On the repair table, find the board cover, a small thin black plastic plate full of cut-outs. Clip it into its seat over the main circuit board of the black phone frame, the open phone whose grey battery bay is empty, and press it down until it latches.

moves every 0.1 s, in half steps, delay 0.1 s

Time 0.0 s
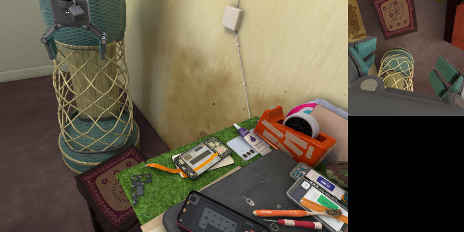C538 R440565392500600500403500476112e387416450

hold
R503500496
R507500492
R520500477
R537502456497500499497
R553508435496502500500
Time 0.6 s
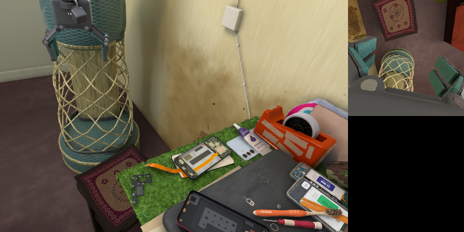C538 R444565388500600500403500476110e388417449

R566516420496502500486
R574522412495502498500e541558441
R574528408495502498474e528564427
R572534409495502498500e531572430
R571540411492500497475e527576430
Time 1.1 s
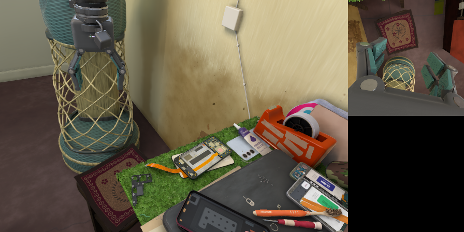C538 R462570365500600496403500477075e398431435

R572546413492500497500e528582434
R568552415492502497496e525590431
R566560418492502497500e528596436
R565564421492502497500e526602437
R559562433492502497500e527596450
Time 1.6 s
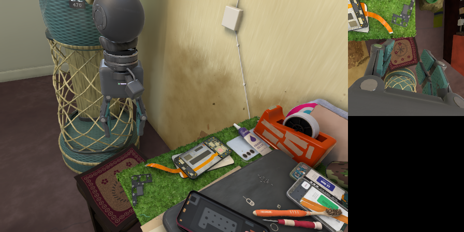C538 R481584343502600491402500478058e406455416

R547556445492502497500e523582465
R530542461e512562474
R515524480495500498500e500536480
R505510491e495514489
hold
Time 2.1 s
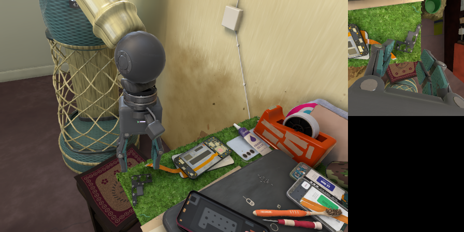C538 R490596332503599487402500479058e410475406

hold
hold
R499500498500500500495
R501500493
R502502486502500499479
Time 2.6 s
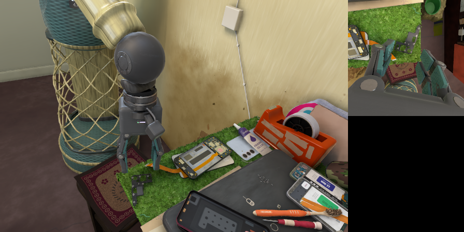C538 R490595331503599487402500479053e410475406

R503514468507500501500
R504526452510500502500
R504540452510500502500
R504546463508500503500
R503534479
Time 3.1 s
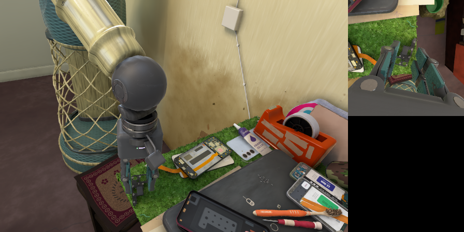C538 R491602321501600494402500479036e410490400

R501520493
R499506498
R500502500
hold
hold
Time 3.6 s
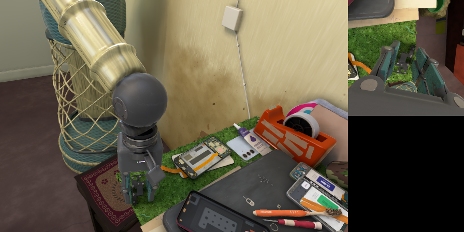C538 R491606319501600495402500479036e412498398

hold
R498502501
R498508501
R498510501
R500510500
R501510502
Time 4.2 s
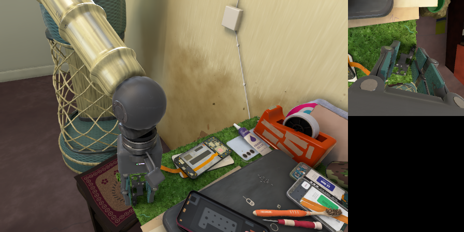C538 R491608319501600495402500479036e412498398

R501510502
R500500500
hold
hold
hold
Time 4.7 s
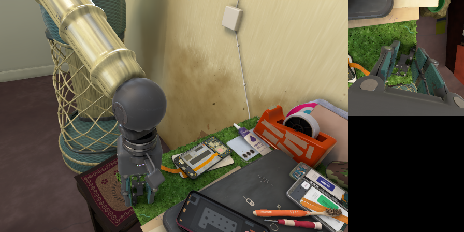C538 R491608319501600495402500479036e412499398

hold
hold
R499500503500500500492
hold
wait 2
R500502500500496500500
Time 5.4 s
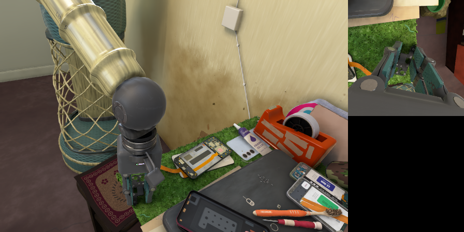C538 R491608320501600495402500479028e412499398

R500502500500488500500
R501502502500480500500
R501502506500474500500
R497500512500470500500
R492502517500470500500
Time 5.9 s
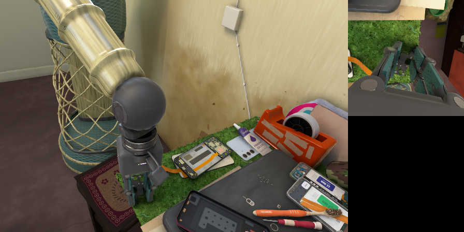C538 R491608320502600495406500466028e411498398

R490504520500472500500
R489504523500478500500
R487504524500486500500
R485504525500492500500
R486504522
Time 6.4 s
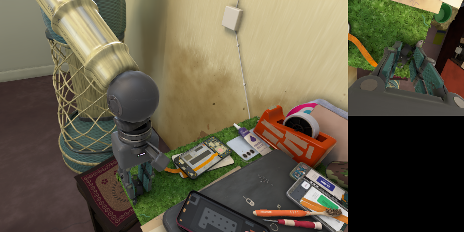C538 R489608325503600496415500447028e407492397

R487504519
R490502516
R493502510
R495502504
hold
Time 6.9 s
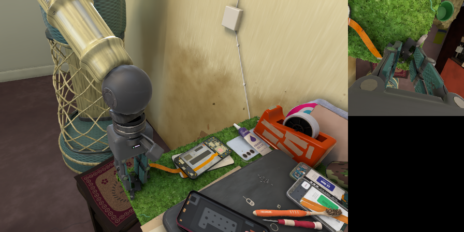C538 R486608329503600495416500445028e405487398

hold
hold
R500502500
hold
R500498500
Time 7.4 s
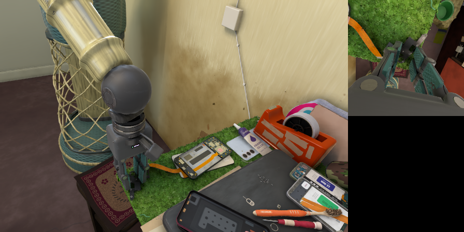C538 R486608330503600496416500445028e404487398

R504492498500498500472
R513484494
R524480489497500499500
R533486487494500496500
R539494484492500497500
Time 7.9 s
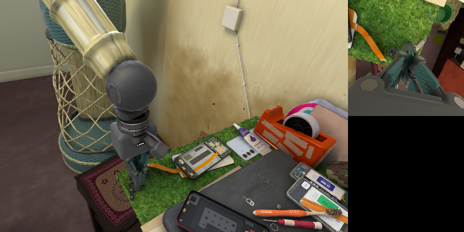C538 R489605328504600495417500445000e406487398

R539504484491500495500
R535508486493500494500
R524510489
R513508494497500499500
R505504497
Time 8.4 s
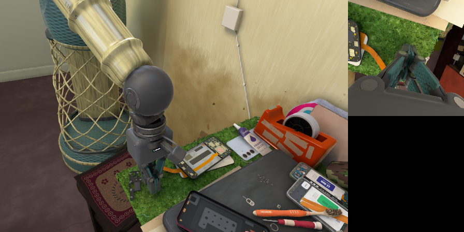C538 R497607324507599490417500445000e411493400

hold
hold
R500500500
hold
R500504500
R500506500
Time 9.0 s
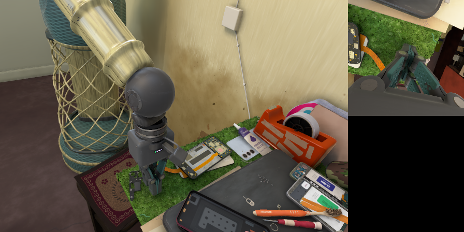C538 R498607324507599489417500445000e412494400

R500508500
R500510500
R501510502
R500500500
hold
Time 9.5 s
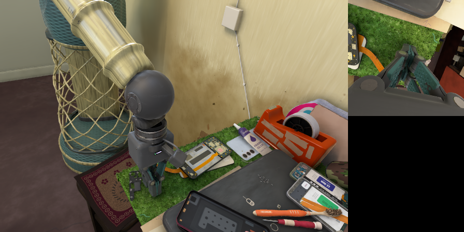C538 R498608324507599489417500445000e412495400

hold
hold
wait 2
R500500504
R496500506
R493500510
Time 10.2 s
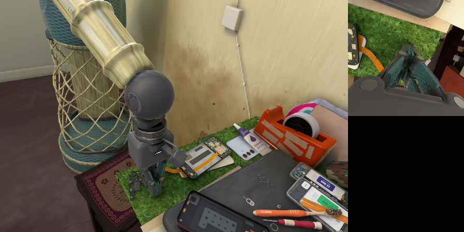C538 R498608324507599489417500445000e412494400

R492500511
R490500511
R490500511
R490502511
R492502511
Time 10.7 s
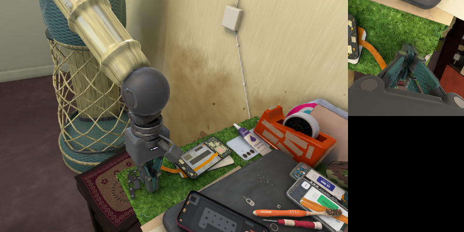C538 R496608327507599489417500445000e411490400

R495502509
R496502506
hold
hold
hold
